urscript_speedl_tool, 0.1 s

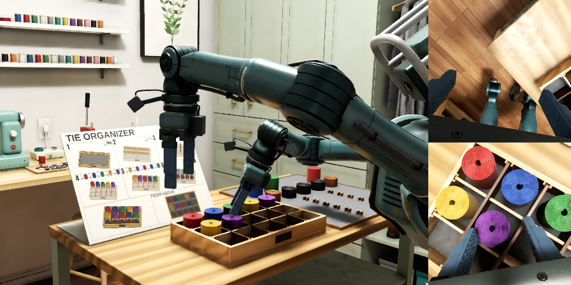R 59 350 1165, -42 90 3, 7 0 100, 60. L -61 202 874, 0 100 0, 21 0 98, 110. Base. Camera 443, 0 16 99, 100 -2 0

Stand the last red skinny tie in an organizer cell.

speedl(in_tool([-0.072, 0.206, -0.055, -0.10, 0.05, 0.21]), a=5) # right
rq_move(115) # right
speedl(in_tool([0.000, 0.000, 0.000, 0.00, 0.00, 0.00]), a=5) # left
rq_move(0) # left
set_base([0.000, 0.000, 0.00])
